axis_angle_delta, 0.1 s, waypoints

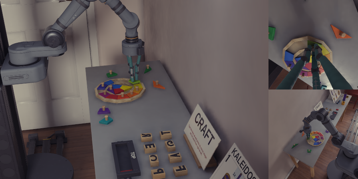R 584 -32 44, 0 0 -100, 100 5 0, 14. Base. Camera 357 -1818 872, 11 89 -44, 99 -15 -4

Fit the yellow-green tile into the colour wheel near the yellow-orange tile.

position: 0.0 0.0 -1.1; rotation: 0.06 -0.60 -0.80 0.7; gripper: 0.0
base: 0.0 0.0 0.0
